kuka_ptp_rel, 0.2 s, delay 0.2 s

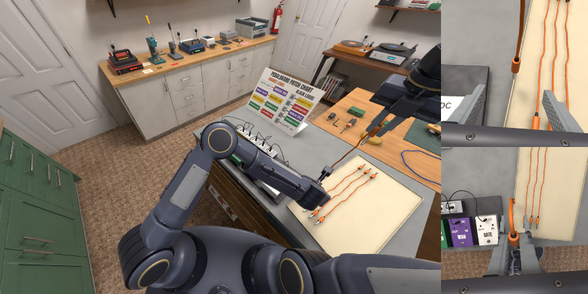R joints -5 0 -1 71 -27 103 37, 376 -359 426, 10 -10 -99, -67 -74 1, 13. L joints -39 72 42 87 -106 50 86, 362 -341 107, 50 -50 -71, -71 -70 0, 75. Torso joints 578. Base. Camera 49 7 688, 64 8 -77, 12 -99 0

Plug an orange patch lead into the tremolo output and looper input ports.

R: GRIP(0.0)
L: PTP_REL {A1 -0.20, A2 0.71, A3 -0.10, A4 -1.91, A5 0.67, A6 -0.41, A7 -1.55}
